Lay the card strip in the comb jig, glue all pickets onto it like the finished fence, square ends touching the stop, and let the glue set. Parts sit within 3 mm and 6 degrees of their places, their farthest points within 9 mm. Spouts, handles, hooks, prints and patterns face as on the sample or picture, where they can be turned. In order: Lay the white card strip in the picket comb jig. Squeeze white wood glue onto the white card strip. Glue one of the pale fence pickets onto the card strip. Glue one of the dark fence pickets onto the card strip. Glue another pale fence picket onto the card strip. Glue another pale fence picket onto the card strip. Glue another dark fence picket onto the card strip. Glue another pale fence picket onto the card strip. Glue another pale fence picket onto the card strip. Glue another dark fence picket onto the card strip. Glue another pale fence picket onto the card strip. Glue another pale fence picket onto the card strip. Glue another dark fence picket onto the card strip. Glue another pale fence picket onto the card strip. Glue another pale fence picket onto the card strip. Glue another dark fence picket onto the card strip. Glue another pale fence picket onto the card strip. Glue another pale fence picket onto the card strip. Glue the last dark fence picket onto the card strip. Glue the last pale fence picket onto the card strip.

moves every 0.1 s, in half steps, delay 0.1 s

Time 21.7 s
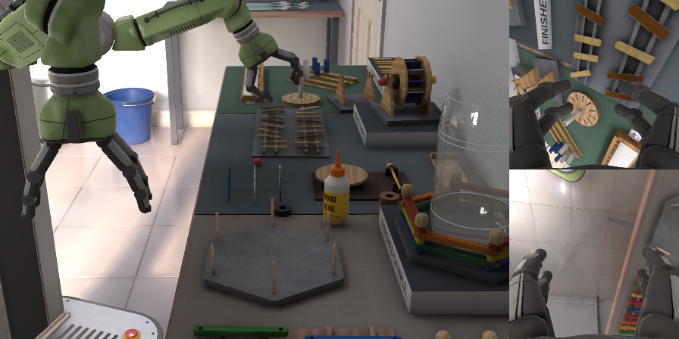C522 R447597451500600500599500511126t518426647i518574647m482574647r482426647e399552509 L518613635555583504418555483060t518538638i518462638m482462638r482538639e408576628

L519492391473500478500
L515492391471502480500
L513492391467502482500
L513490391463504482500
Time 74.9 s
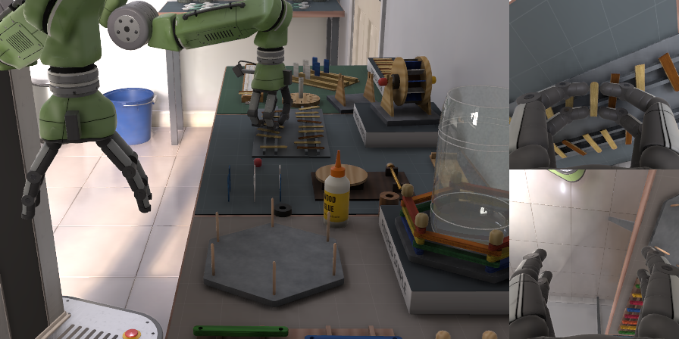C522 R447597451500600500599500511126t518426647i518574647m482574647r482426647e399552509 L509626609500600500544500590013t519515630i518485630m482486630r482515631e434571624

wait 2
Lt500495500i500504500m500505500r500495500
hold
Li500504500m500505500r500495500
Lt500497500i500505500m500505500r500495500
Lt500501500i500501500m500501499r500499499
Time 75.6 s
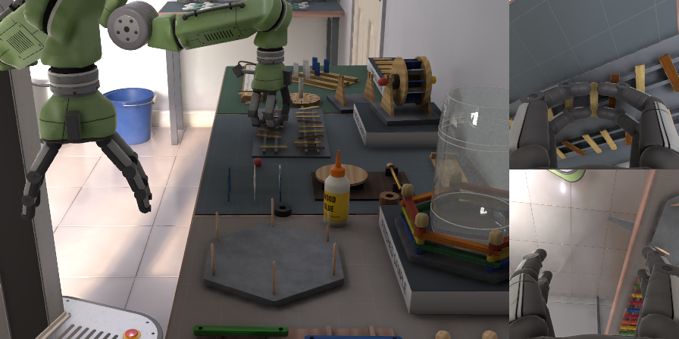C522 R447597451500600500599500511126t518426647i518574647m482574647r482426647e399552509 L509626609500600500544500590006t519510631i518489631m482490631r482511631e434571624

Lt500499498i500503498m500504497r500495497
Lt500498498i500505497m500506496r500494496
Lt500497498i500504497
L500494502
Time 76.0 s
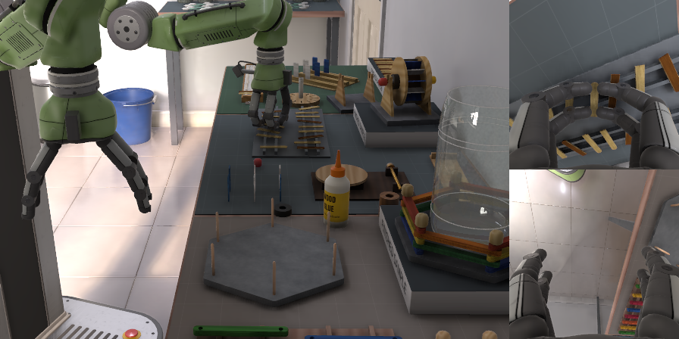C522 R447597451500600500599500511126t518426647i518574647m482574647r482426647e399552509 L509626609500600500544500590005t519511630i518489630m482490631r482511631e434571624

L498484502
L495472514
L490462537
L486462563500494500500
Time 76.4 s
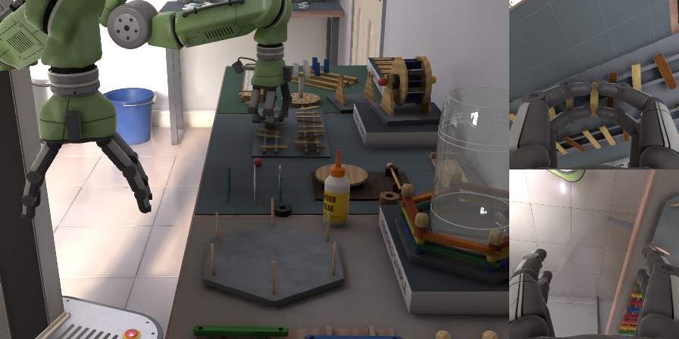C522 R447597451500600500599500511126t518426647i518574647m482574647r482426647e399552509 L509622611500600500544500590005t519511630i518489630m482489631r482511631e433570625

L481468585500488500500
L478478600500482502500
L477486606500478502500
L477492606500478500500
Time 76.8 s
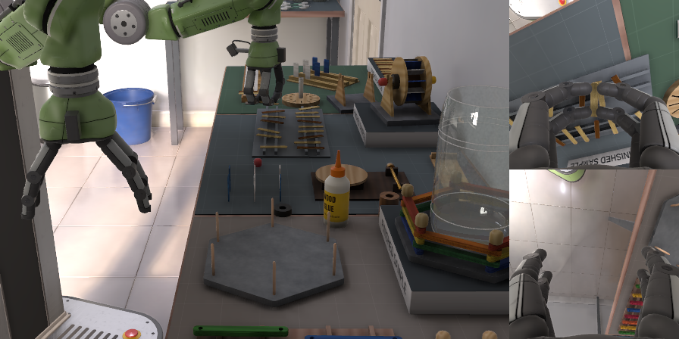C522 R447597451500600500599500511126t518426647i518574647m482574647r482426647e399552509 L505616629500600499535501594005t519511630i518489630m482489631r482511631e429568629

L477496606502478500500
L476496604502476500500
L476498604502476500500
L477500606502476500500
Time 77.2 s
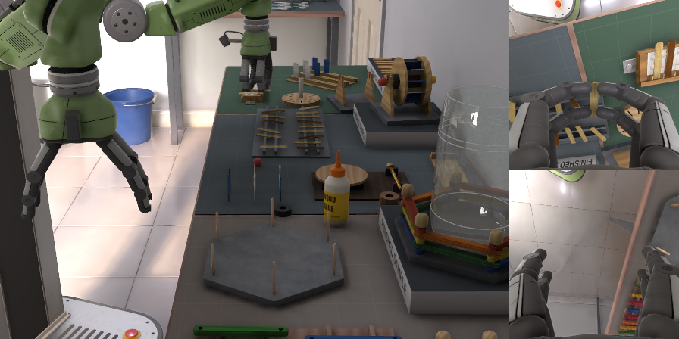C522 R447597451500600500599500511126t518426647i518574647m482574647r482426647e399552509 L501616651500600499519501598005t519511630i518489630m482489631r482511631e427568633

L477502606502476502500
L478506602502480502500
L480508591502486500500
L485510573502492500500
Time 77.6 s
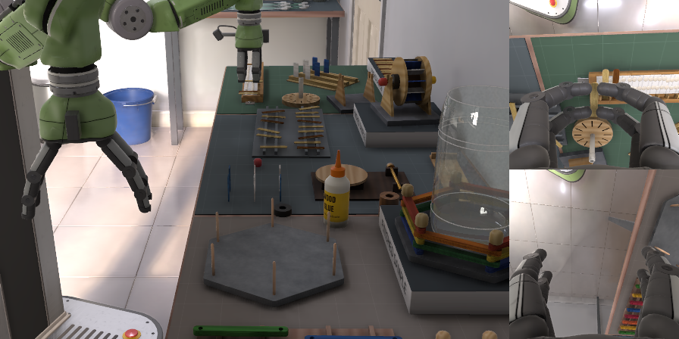C522 R447597451500600500599500511126t518426647i518574647m482574647r482426647e399552509 L496617672500600499504501600005t519511630i518489630m482489631r482511631e429568638

L489514547
L493510522
L497504508
hold
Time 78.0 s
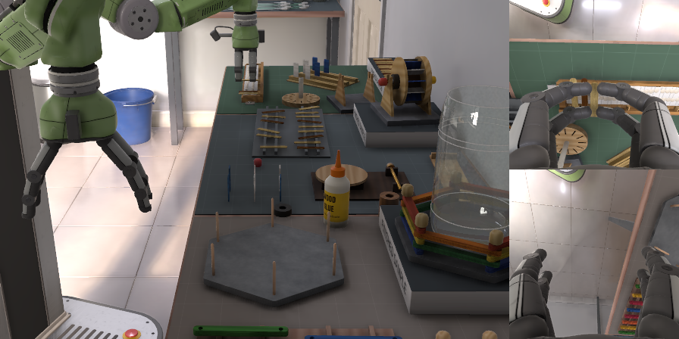C522 R447597451500600500599500511126t518426647i518574647m482574647r482426647e399552509 L494619681500600500502500600005t519511630i518489630m482489631r482511631e430569640

hold
hold
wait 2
L498500498
hold
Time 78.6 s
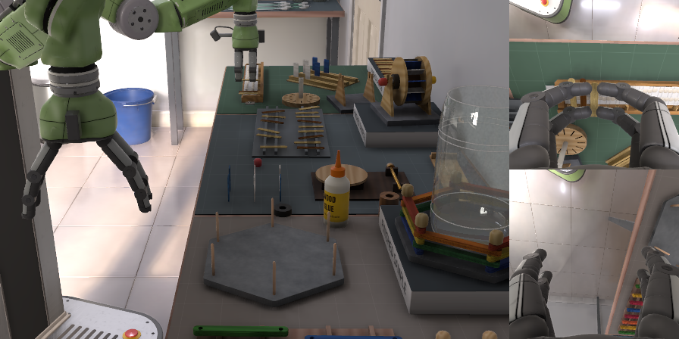C522 R447597451500600500599500511126t518426647i518574647m482574647r482426647e399552509 L494619681500600500502500600005t519511630i518489630m482489631r482511631e430569640

hold
hold
L500514500
L500530498500498498500
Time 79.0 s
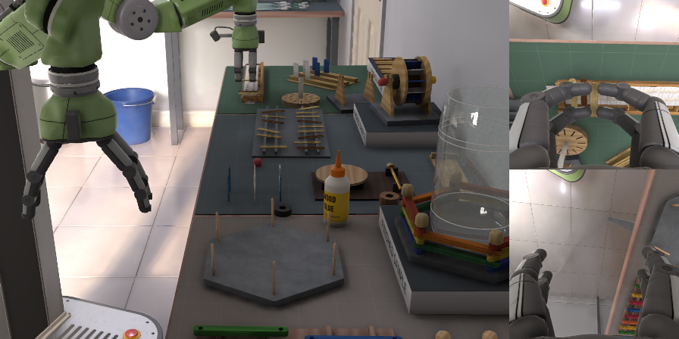C522 R447597451500600500599500511126t518426647i518574647m482574647r482426647e399552509 L494620680500600500501500600005t519511630i518489630m482489631r482511631e430569640

L500532498
L502522500
L504510502500500500500
L506504500
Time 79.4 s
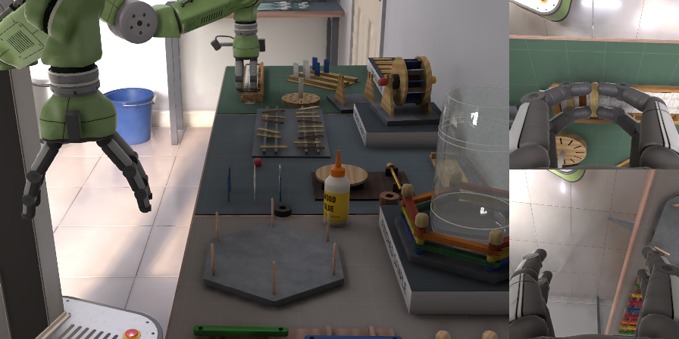C522 R447597451500600500599500511126t518426647i518574647m482574647r482426647e399552509 L495625680500600500501500600005t519511630i518489630m482490631r482511631e430571640

hold
hold
Lt500498499i500503499m500504498r500495497
Lt500499499i500501499m500502499r500498499
Lt500501500i500499500m500499500r500501500
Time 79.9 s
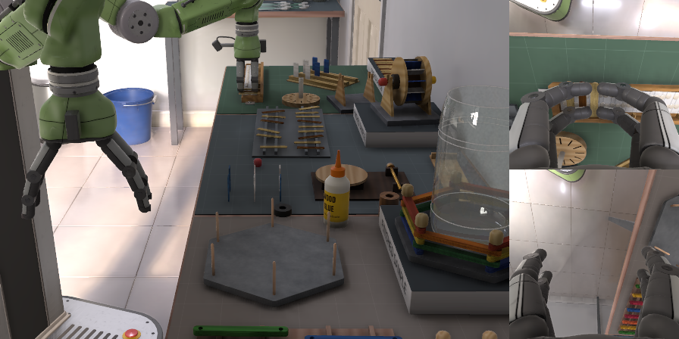C522 R447597451500600500599500511126t518426647i518574647m482574647r482426647e399552509 L496625680500600500501500600005t519511630i518489630m482490631r482511631e430571640

Lt500502500i500498500m500498500
Lt500503500i500497500m500497500r500502500
Li500497500m500497500r500503500
Lm500497500r500503500
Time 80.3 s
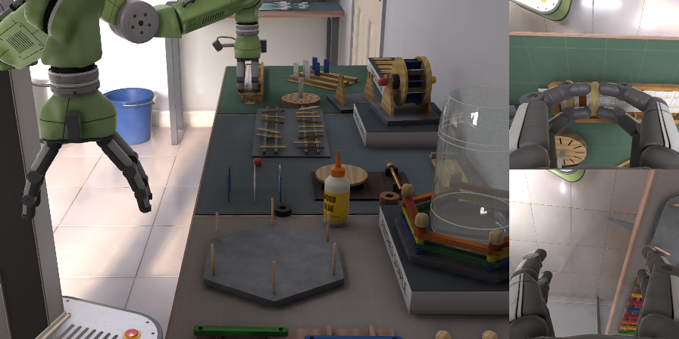C522 R447597451500600500599500511126t518426647i518574647m482574647r482426647e399552509 L496625680500600500501500600009t519513630i518488630m482489630r482512631e430571640

Li500499500r500503500
hold
L498490500r500501500
L502478496e504498502
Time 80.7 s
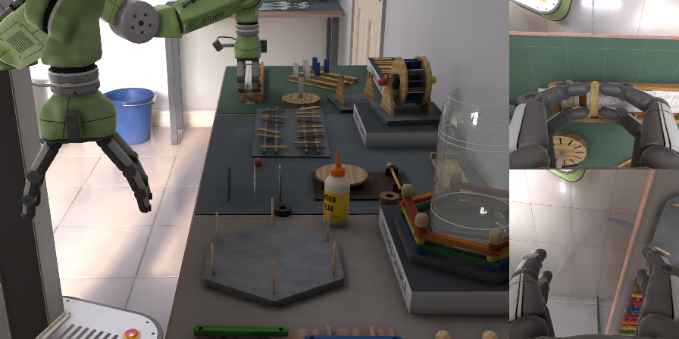C522 R447597451500600500599500511126t518426647i518574647m482574647r482426647e399552509 L496625680500600500501500600012t519514630i518486630m482486630r482515631e430571640

L514466475e510494497
L529464452r500499500
L542470427
L551480413
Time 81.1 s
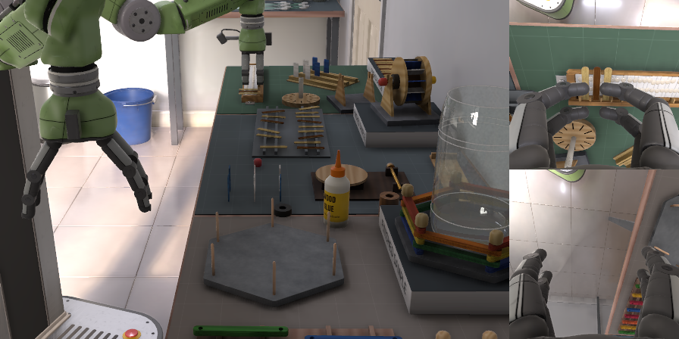C522 R447597451500600500599500511126t518426647i518574647m482574647r482426647e399552509 L501618671500600500501500600012t519514630i518486630m482486630r482515631e433569638

L556488406
L558494406
L556498406i500499501
L556498406
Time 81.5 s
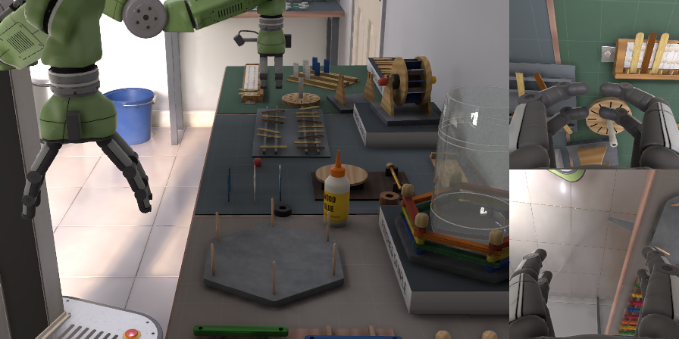C522 R447597451500600500599500511126t518426647i518574647m482574647r482426647e399552509 L513617651500600501501499600012t519514630i518486630m482486630r482514631e439566634

L556502406
L556504408
L553508415
L545510423
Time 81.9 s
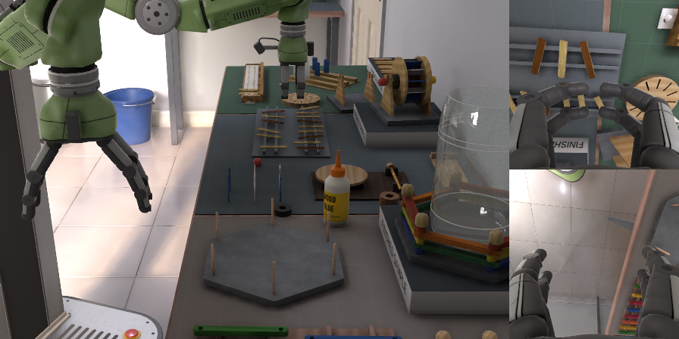C522 R447597451500600500599500511126t518426647i518574647m482574647r482426647e399552509 L525618632500600501501499600013t519514630i518485631m482486630r482514631e449563629

L531514446
L518514469
hold
L500502498
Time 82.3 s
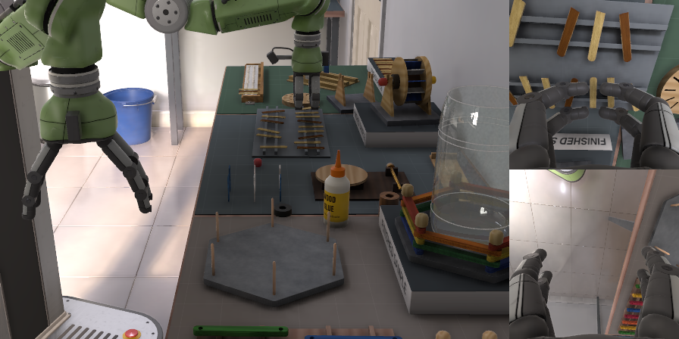C522 R447597451500600500599500511126t518426647i518574647m482574647r482426647e399552509 L530621624500600500501500600013t519514630i518485631m482486630r482514631e453563627

hold
hold
L498510500
L500522500
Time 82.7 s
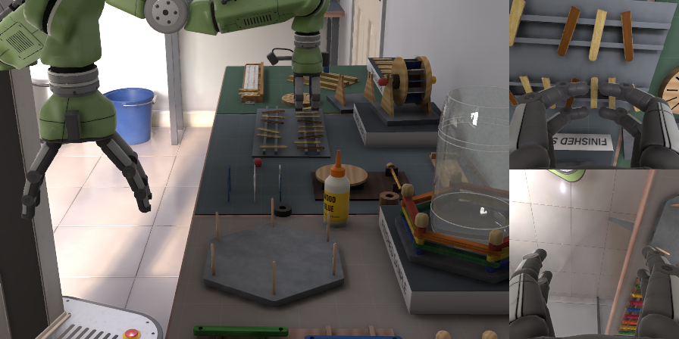C522 R447597451500600500599500511126t518426647i518574647m482574647r482426647e399552509 L530622624500600500501500600013t519514630i518485631m482486630r482514631e453563627

L500526502
L498522502
L498512502
hold
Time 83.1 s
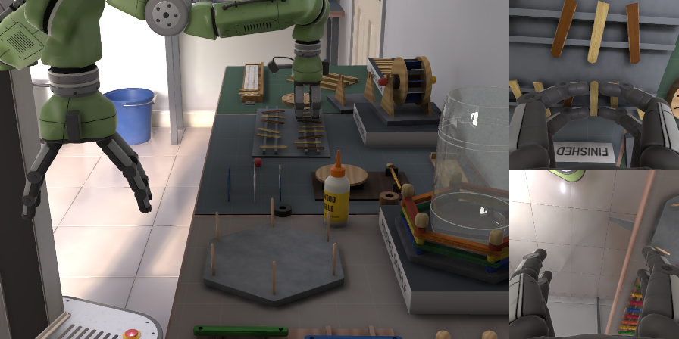C522 R447597451500600500599500511126t518426647i518574647m482574647r482426647e399552509 L530626624500600500501500600013t519514630i518485631m482486630r482514631e453564627

hold
hold
Li500501500m500500501r500499500
Lt500495501i500505500m500504501r500495500
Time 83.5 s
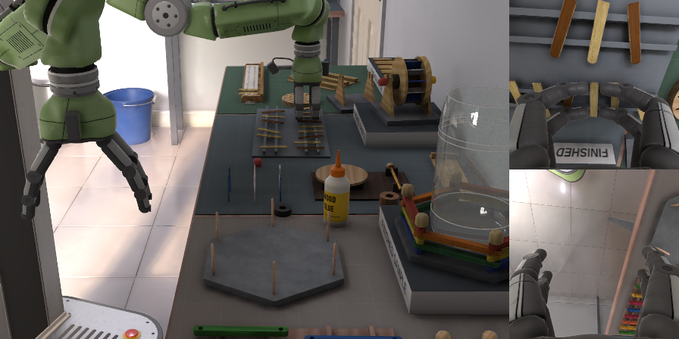C522 R447597451500600500599500511126t518426647i518574647m482574647r482426647e399552509 L530626624500600500501500600013t519514630i518485631m482486630r482514631e453564627

hold
Lt500496500i500505500m500505500r500495500
Lm500505500r500495500
Lt500499498i500503498m500502498r500498498
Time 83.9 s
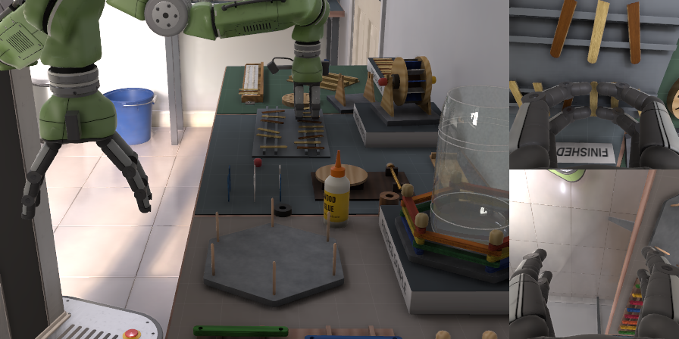C522 R447597451500600500599500511126t518426647i518574647m482574647r482426647e399552509 L530626624500600500501500600005t519510631i518489632m482489632r482510632e453564627

Lt500497497i500506496m500506496r500494496
L498494500
L496484502
L491470515
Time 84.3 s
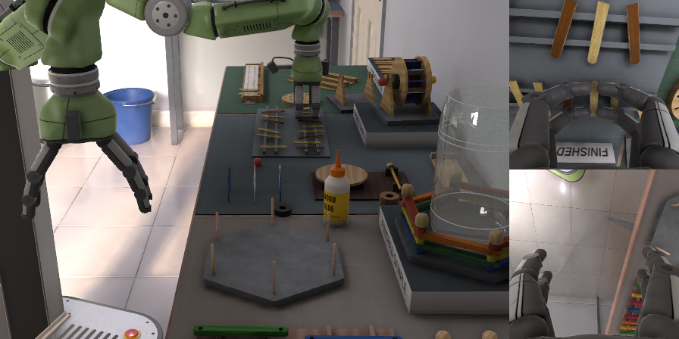C522 R447597451500600500599500511126t518426647i518574647m482574647r482426647e399552509 L530625624500600500501500600005t519510631i518489631m482489631r482510631e453564627

L480460533
L465462556
L453470575e465508524
L447480587e462512526
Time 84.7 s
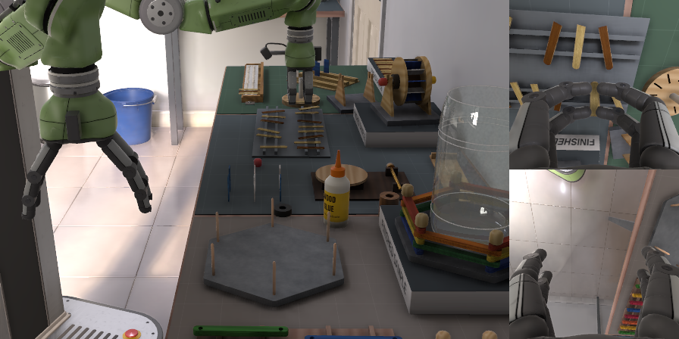C522 R447597451500600500599500511126t518426647i518574647m482574647r482426647e399552509 L524618635501600500501500600005t519510631i518489631m482489631r482510631e447564630

L445486590e463512524
L445492590
L445496590
L445498590
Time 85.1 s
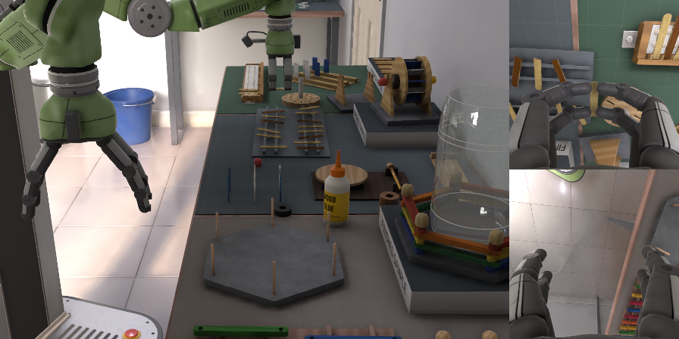C522 R447597451500600500599500511126t518426647i518574647m482574647r482426647e399552509 L513616653501600499501501600005t519510631i518489631m482489631r482510631e439567635

L445500590
L446500592
L445502590
L449506583
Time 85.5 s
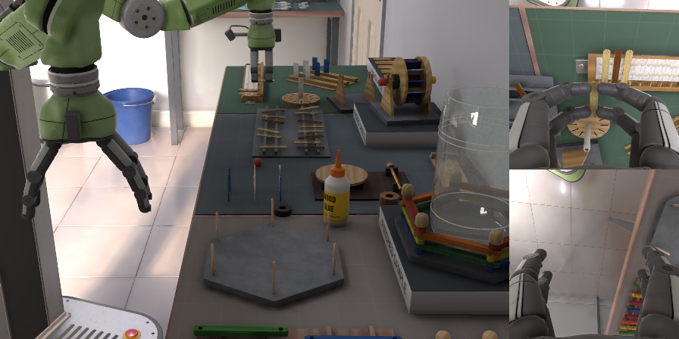C522 R447597451500600500599500511126t518426647i518574647m482574647r482426647e399552509 L502616672501600499501501600005t519510631i518489631m482489631r482510631e433568639

L453508575
L465510556
L478514533
L489510517t500498499r500494496
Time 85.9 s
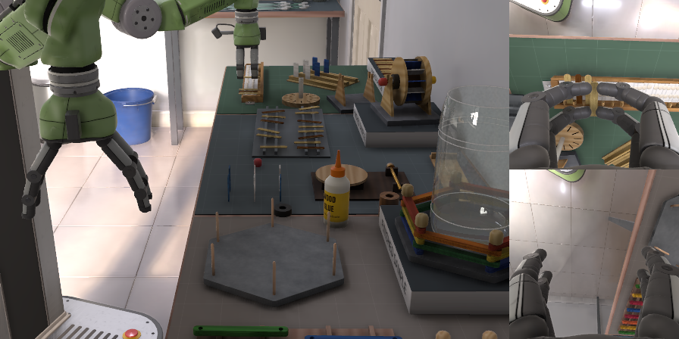C522 R447597451500600500599500511126t518426647i518574647m482574647r482426647e399552509 L495619684501600499501501600005t519510631i518489631m482489631r482510631e431569642

hold
hold
hold
L500514500500496500500
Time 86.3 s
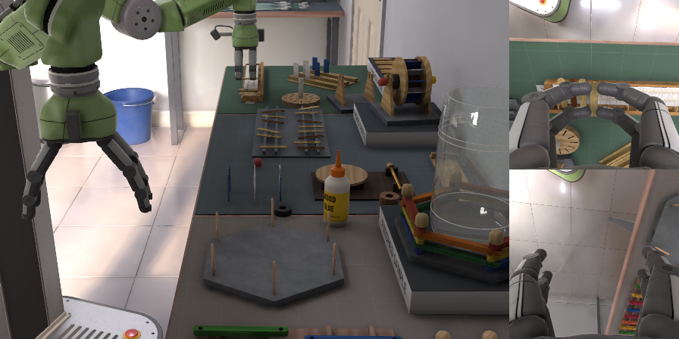C522 R447597451500600500599500511126t518426647i518574647m482574647r482426647e399552509 L494619685500600500501500600005t519510631i518489631m482489631r482511631e431569642

L502530500500494500500
L502532500500494500500
L502522500
L504512500
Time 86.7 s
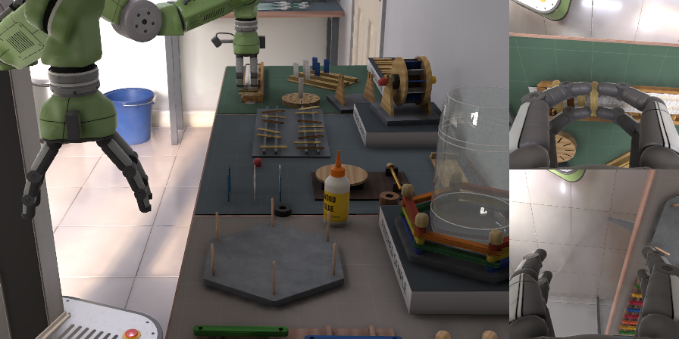C522 R447597451500600500599500511126t518426647i518574647m482574647r482426647e399552509 L495625685500600500497500600005t519510631i518489631m482489631r482511631e431571642

L506504500
hold
hold
hold
Lt500499499i500503498m500503498r500497498
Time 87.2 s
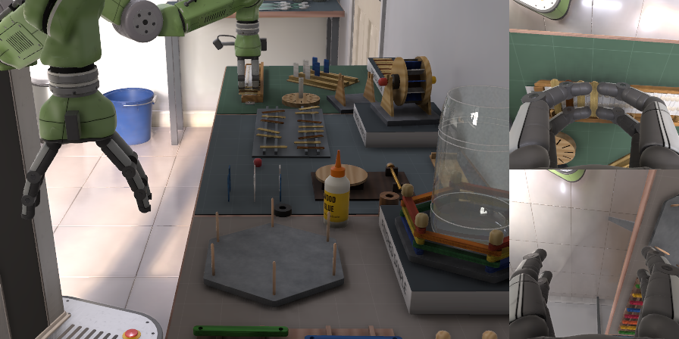C522 R447597451500600500599500511126t518426647i518574647m482574647r482426647e399552509 L496625685500600500497500600005t519511631i518489631m482489631r482511630e432571642

Lt500499500i500501500m500501500r500499500
Lt500501500i500499500m500499500r500501500
Lt500502500i500498500m500498500r500502500
Lt500503500i500497500m500497500r500503500
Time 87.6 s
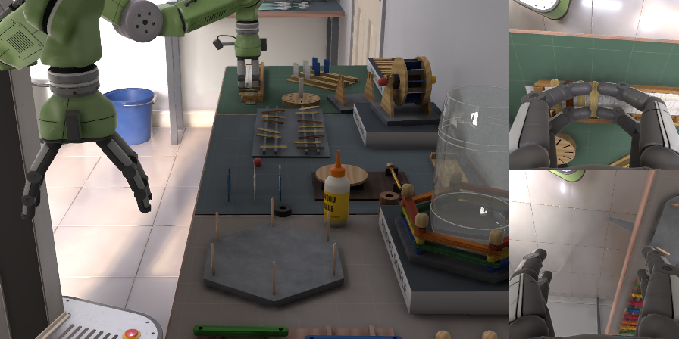C522 R447597451500600500599500511126t518426647i518574647m482574647r482426647e399552509 L496625685500600500497500600006t519511631i518489631m482489630r482511631e432571642

Lt500503500i500496500m500496500r500503500
L500500500
Li500497501m500497501
L498494500
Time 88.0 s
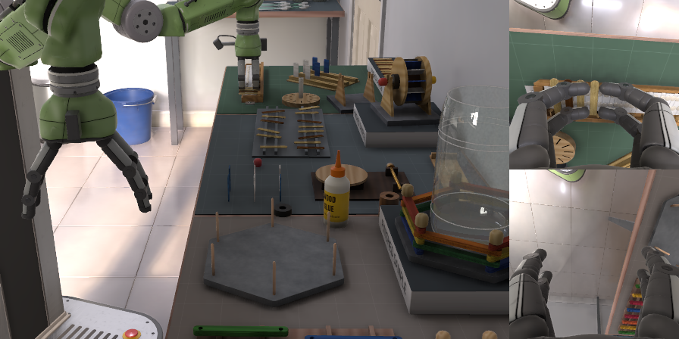C522 R447597451500600500599500511126t518426647i518574647m482574647r482426647e399552509 L496625685500600500497500600012t519514631i518486630m482486630r482514631e432571642

L498484498i500499501
L503474486
L512466461500498500500m500501500
L520466435500494500500
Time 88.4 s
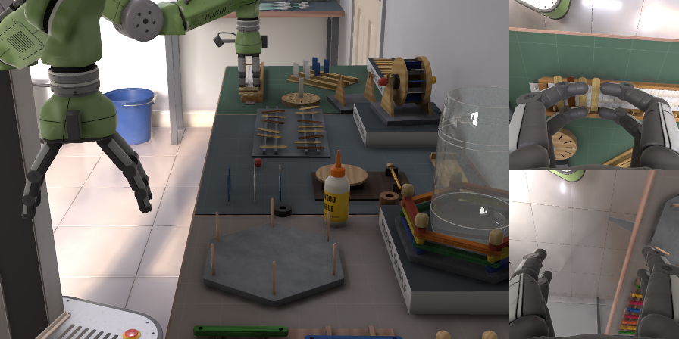C522 R447597451500600500599500511126t518426647i518574647m482574647r482426647e399552509 L497622683500600500497500600014t519515631i518485631m482484631r482514631e432570641

L527474412500490500500
L530484400498486500500
L532492396498484500500
L532496396498482500500
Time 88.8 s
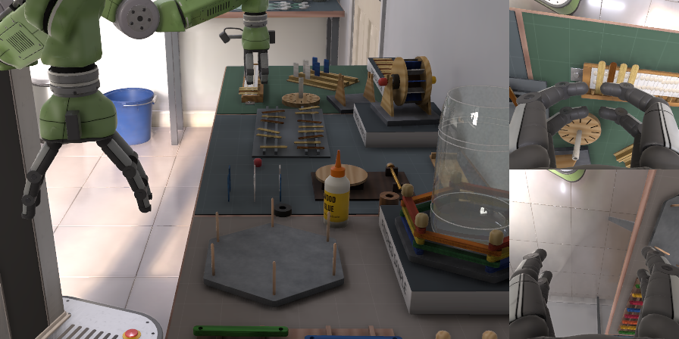C522 R447597451500600500599500511126t518426647i518574647m482574647r482426647e399552509 L503617664500600500489500599014t519515631i518485631m482485631r482514631e432567636

L532502396498482500500e511498477
L532510400498484500500e515502479
Re502500498 L530520408498488498500e517506481
L524528428498492498500
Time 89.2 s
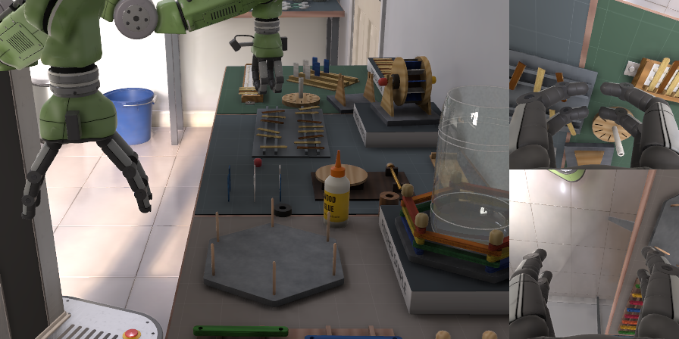C522 R447597451500600500599500511126t518426647i518574647m482574647r482426647e399552509 L510618643500600500477500597014t519515631i518485631m482485631r482514631e435567631

L511536455
L505532482
L500526496
L500514500500500500500
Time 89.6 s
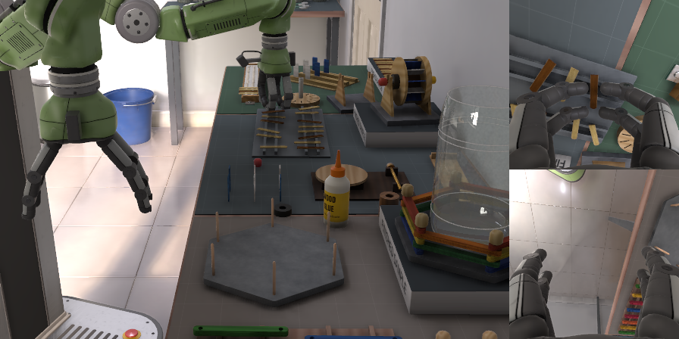C522 R447597451500600500599500511126t518426647i518574647m482574647r482426647e399552509 L512625635500600500475500597014t519515631i518485631m482485631r482514631e435569630

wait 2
Li500501500
Lt499500500
L498500502t499495500i500505500m500505500r500495500
Lt500495500i500505500
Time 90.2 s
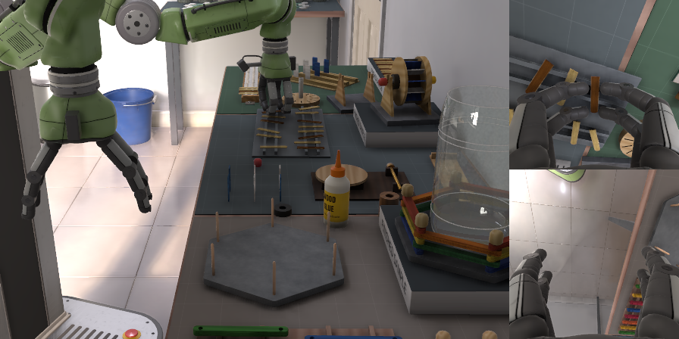C522 R447597451500600500599500511126t518426647i518574647m482574647r482426647e399552509 L512626634500600500475500597012t518514631i518486631m482486631r482514631e435569630

Lt500496500i500505500m500505500r500495500
Lt500496500i500505500m500505500r500495500
Lt500500499i500503498m500503498r500497498
Lt500498497i500506496m500506496r500494496
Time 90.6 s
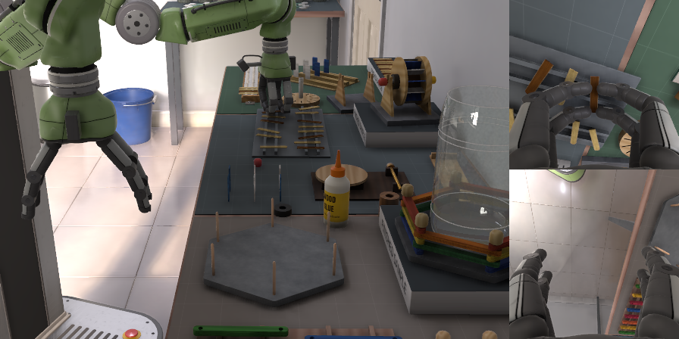C522 R447597451500600500599500511126t518426647i518574647m482574647r482426647e399552509 L512626635500600500475500597005t518510631i518489632m482489632r482510632e436569630

L498496502
L498484502
L493472514500494500500i500505497
L486462535500484500500
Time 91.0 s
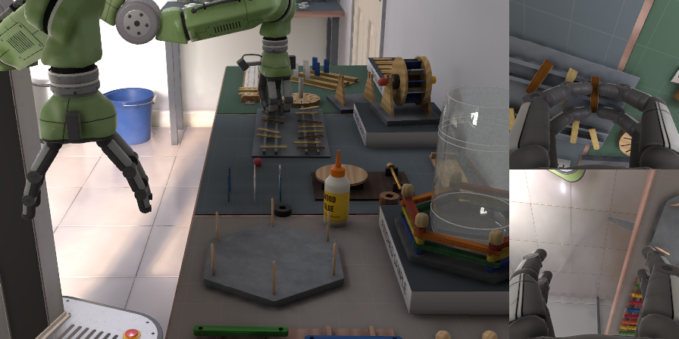C522 R447597451500600500599500511126t518426647i518574647m482574647r482426647e399552509 L512624635500600500474500597005t518511630i518490631m482489631r482511631e435568630

L481462553500460500500
L480472559500430500500
L480484559500408500500
L482490557500402500500
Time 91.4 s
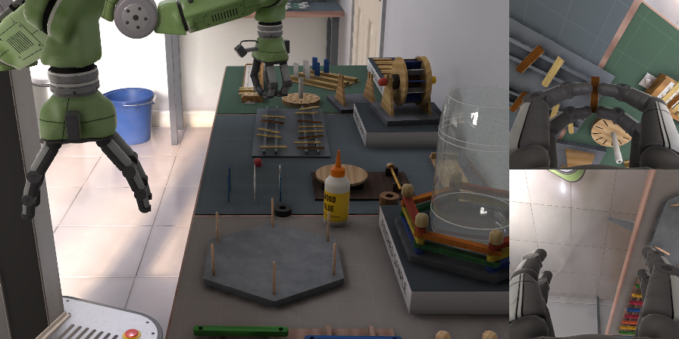C522 R447597451500600500599500511126t518426647i518574647m482574647r482426647e399552509 L509618645500600500442500581005t518511630i518490631m482489631r482511631e433565632

L481494553500400500500
L481496553500400500500
Re502498500 L481496553500400500500e497492510
L481498551500400500500e497492510
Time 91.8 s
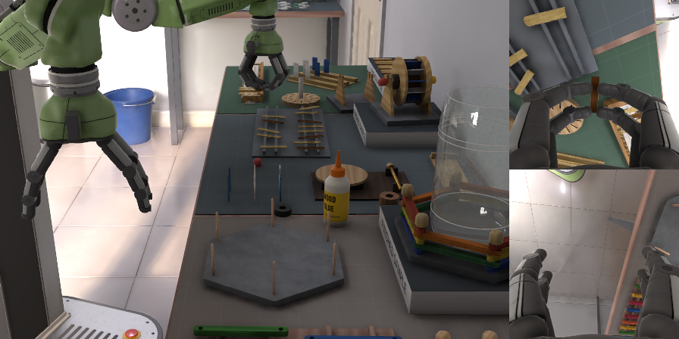C522 R447597451500600500599500511126t518426647i518574647m482574647r482426647e399552509 L505617657500600500403500523005t518511630i518490631m482489631r482511631e431562635

L481498551502400500500e497492510
L481498553502400500500
L481500553500400500500
L481498553500400500500
